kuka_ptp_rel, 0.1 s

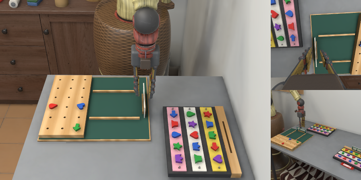R joints 17 9 36 96 0 39 4, 528 -146 91, 0 0 -100, -35 -94 0, 33. Torso joints 268. Base. Camera 1393 -511 871, -72 28 -64, 35 94 1

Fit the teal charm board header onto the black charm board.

PTP_REL {A1 0.00, A2 -0.13, A3 0.10, A4 0.16, A5 -0.06, A6 -0.23, A7 0.27}
